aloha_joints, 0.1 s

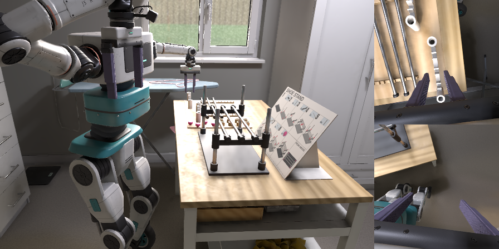R joints 140 70 -96 129 131 -110 66, 260 -279 365, 0 0 -100, 0 -100 0, 128. L joints 95 122 -100 74 89 -83 -115, 93 747 104, 0 0 -100, -93 -38 0, 40. Torso joints 390. Base. Camera 679 -930 553, -31 88 -36, 94 34 2
[1.656, 2.122, -1.753, 1.294, 1.560, -1.456, -2.006, 0.31, 2.446, 1.220, -1.669, 2.250, 2.285, -1.921, 1.147, 1.00, 0.390, 0.000, 0.000, 0.000]

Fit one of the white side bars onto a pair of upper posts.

[1.723, 2.118, -1.876, 1.274, 1.549, -1.382, -2.012, 0.31, 2.445, 1.222, -1.670, 2.253, 2.283, -1.919, 1.147, 1.00, 0.391, 0.000, 0.000, 0.000]
